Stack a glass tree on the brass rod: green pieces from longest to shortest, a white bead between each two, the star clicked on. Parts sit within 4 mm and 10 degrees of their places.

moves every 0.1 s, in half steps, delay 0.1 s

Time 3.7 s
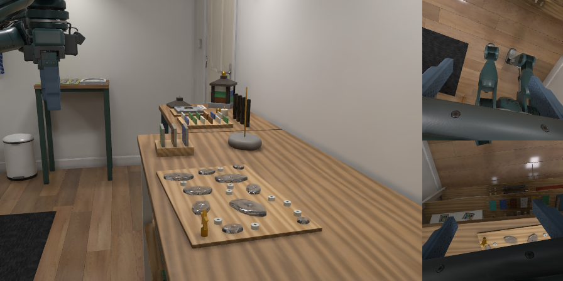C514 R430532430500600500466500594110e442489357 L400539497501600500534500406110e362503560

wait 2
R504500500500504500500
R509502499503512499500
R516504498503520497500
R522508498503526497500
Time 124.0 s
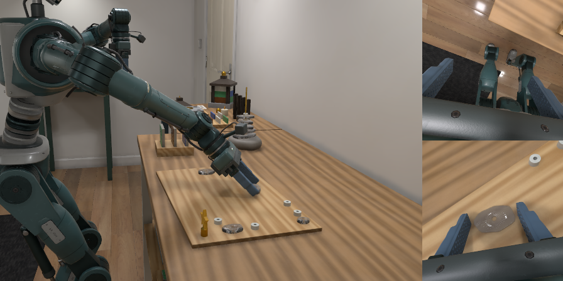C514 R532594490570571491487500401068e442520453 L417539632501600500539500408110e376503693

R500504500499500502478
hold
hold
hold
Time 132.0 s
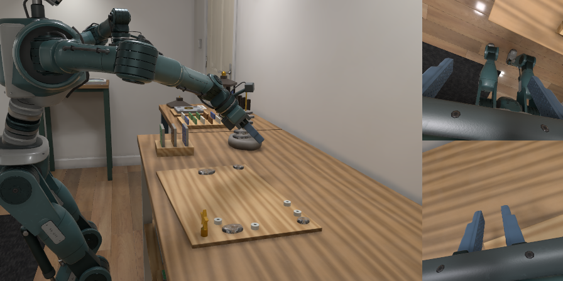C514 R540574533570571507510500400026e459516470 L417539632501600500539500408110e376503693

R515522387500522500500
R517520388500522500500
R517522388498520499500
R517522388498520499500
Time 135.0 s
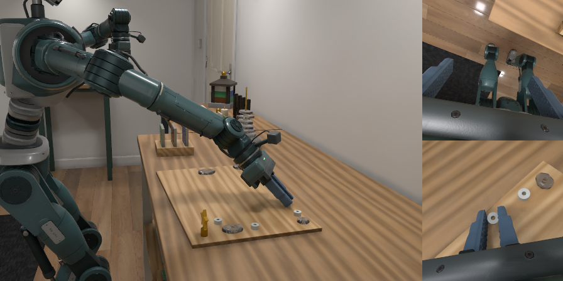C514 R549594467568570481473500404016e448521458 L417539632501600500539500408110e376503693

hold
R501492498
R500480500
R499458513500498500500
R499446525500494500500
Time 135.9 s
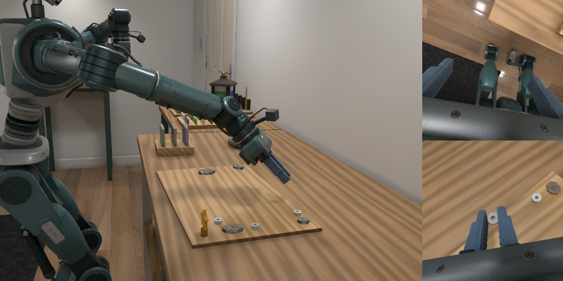C514 R548582478569571485479500402016e446518455 L417539632501600500539500408110e376503693

R491458604500480500500
R492460602500480500500
R492460602500480500500
R492458602500480500500
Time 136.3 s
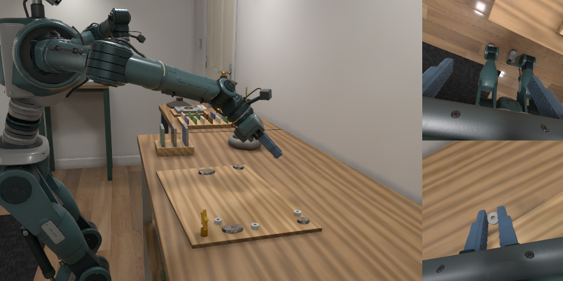C514 R546573499571571495494500400016e449516458 L417539632501600500539500408110e376503693

R489458603502480501500e528484528 Le500500500
R489458603502480501500e530482533
R490460601500482500500e531486536
R490460601500482500500e531484540
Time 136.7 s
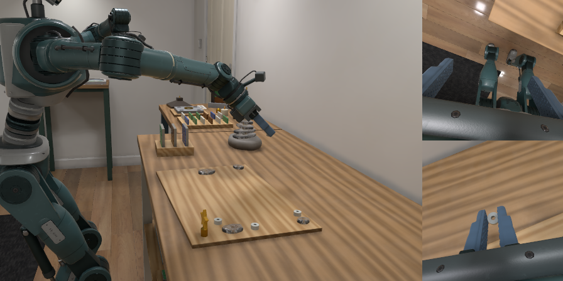C514 R544564521570571506509500400016e455513464 L417539632501600500539500408110e376503693

R490460601500480500500
R491458604500480500500
R489458603500480500500
R490458601500480500500
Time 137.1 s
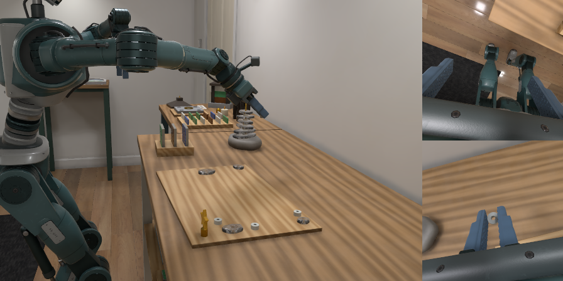C514 R542555544569571516523500403016e462510473 L417539632501600500539500408110e376503693

R490458601502480501500
R490460601502480501500e525474562
R489460603500480500500e524476565
R489460603501482498500e522482569
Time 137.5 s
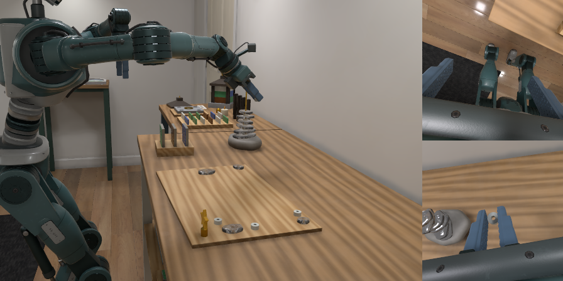C514 R539546565565571526537500407016e467506485 L417539632501600500539500408110e376503693

R488466605500482500500e519484572
R488474605500482500500e515488575
R488482605501486498500e512492578
R489494597501488498500e508498576
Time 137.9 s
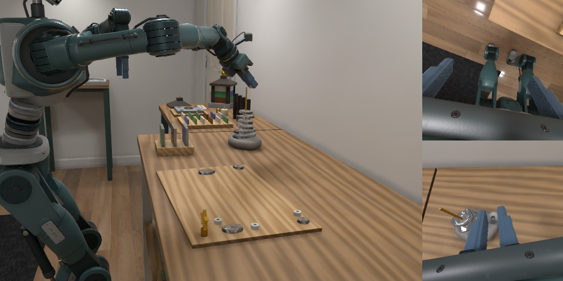C514 R537539588561571535549500413016e472502501 L417539632501600500539500408110e376503693

R492504581500492500500
R493508562500494500500
R494510543
R496510526
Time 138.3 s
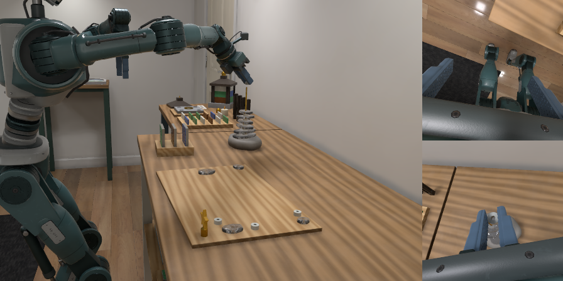C514 R535539606559571538555500416016e473502516 L417539632501600500539500408110e376503693

R499506513
hold
hold
hold
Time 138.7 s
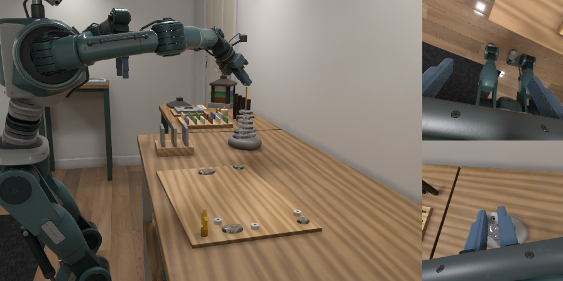C514 R535540609559571539555500417016e473503519 L417539632501600500539500408110e376503693

R501504503
R503506503
R503508503
R500510500
R500514500
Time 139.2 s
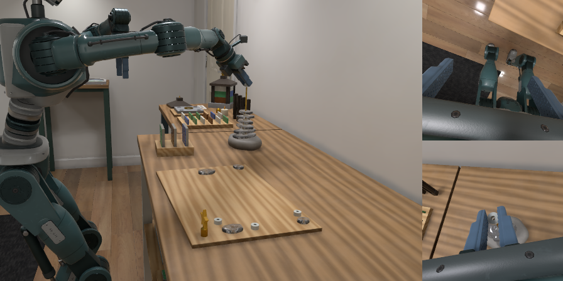C514 R535541610559571539555500417016e473503520 L417539632501600500539500408110e376503693

R500520500
R500536500
R500550500
R501562498
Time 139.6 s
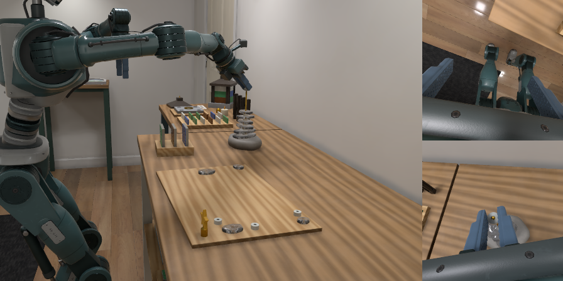C514 R535546610559571539555500417016e473506520 L417539632501600500539500408110e376503693

R501568498
R498560499
R498546499
R499528502
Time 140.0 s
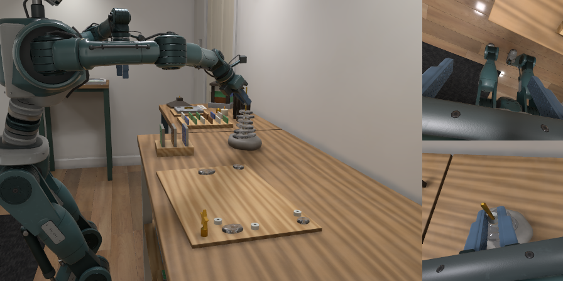C514 R535559610559571539555500417016e474512520 L417539632501600500539500408110e376503693

R500518500
hold
hold
hold
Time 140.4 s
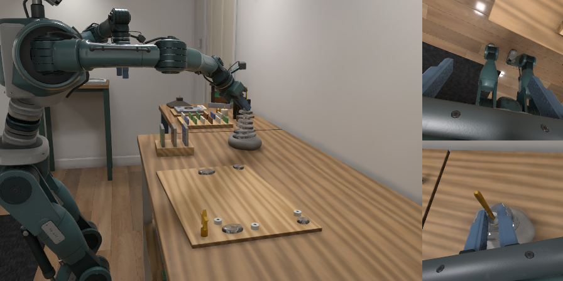C514 R535563610559570539555500417016e474514520 L417539632501600500539500408110e376503693

R500502500499500502510
hold
hold
hold
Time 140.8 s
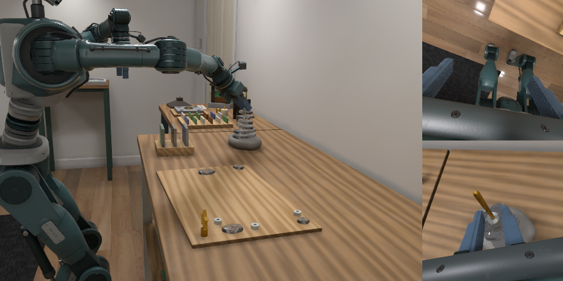C514 R535563610559571539555500417026e474514520 L417539632501600500539500408110e376503693

R500498500
R497492497e500488496
R488482491500498500534
R470476477501496498500
R458482460500492500500
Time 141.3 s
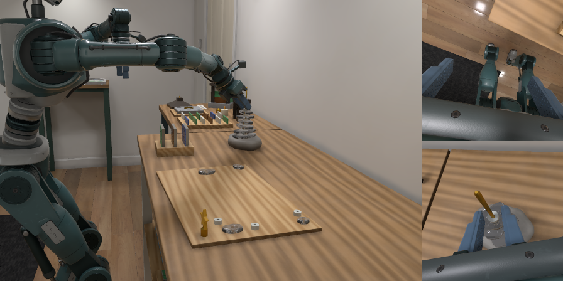C514 R534562609559571539556500417026e474512518 L417539632501600500539500408110e376503693

R459498445500482500500
R467514437500472500500
R472526431499464502500
R472528429501462503500
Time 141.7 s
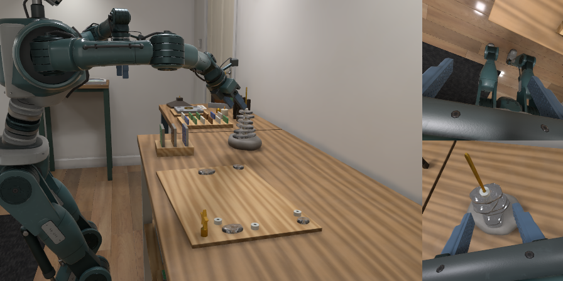C514 R526561598554570546566499424060e473511502 L417539632501600500539500408110e376503693

R473530427502460501500e474506414 Le500498500
R475530428500460500500
R476528426500460500500
R473530427500460500500
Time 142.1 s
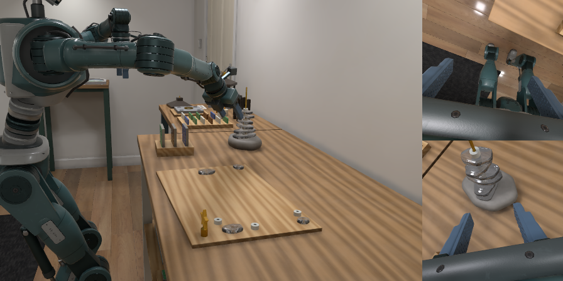C514 R520567583538571560584500446060e467513484 L417539632501600500539500408110e376503693

R473528427500462500500
R473528427498462499500
R474530425498460499500
R471530426500458500500
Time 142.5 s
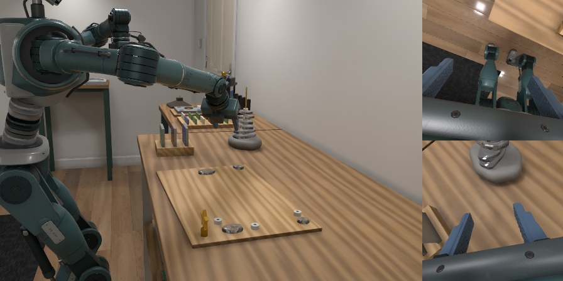C514 R514573567520571568596500472060e460518470 L417539632501600500539500408110e376503693

R472528424500458500500
R471528426500460500500
R472528424500460500500
R472528424500460500500
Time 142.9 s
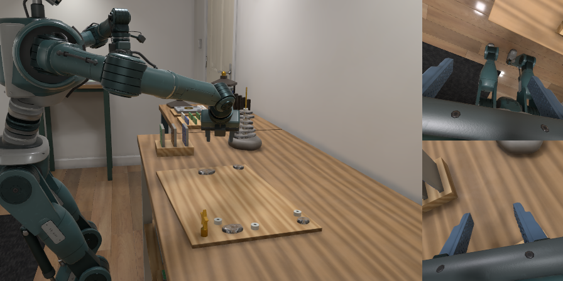C514 R508579551499571571600500501060e454522464 L417539632501600500539500408110e376503693

R474530425500464500500
R474532425500472500500
R477530433500482500500
R480528442500490500500
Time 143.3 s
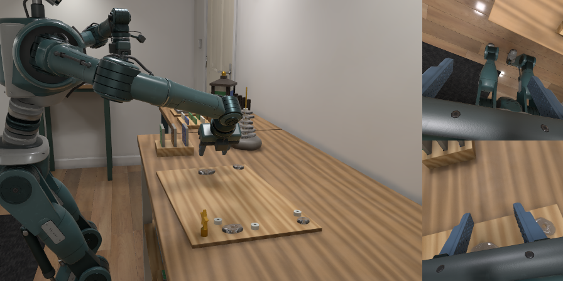C514 R502585534481571568596500526060e451524460 L417539632501600500539500408110e376503693

R485522455499494502500
R490514470
R495508485
hold
